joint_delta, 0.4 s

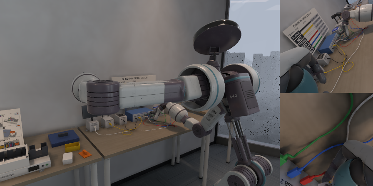R joints 51 2 0 83 37 -82 164, 889 -106 854, 82 54 -20, -37 23 -90, 0, tips 16 45 154, 25 68 156, 9 56 78. L joints 91 93 -70 107 -57 52 130, 595 492 1086, 14 -10 -98, -60 78 -17, 9, tips 24 -38 133, 26 -80 135, 9 -54 93. Torso joints 482. Base. Camera -509 935 1425, 81 -56 -18, -57 -82 0

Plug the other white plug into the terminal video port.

R506501502490501503497500t508528489i504473488m500500500 Lt500501500i499500500m500500500 B500500500
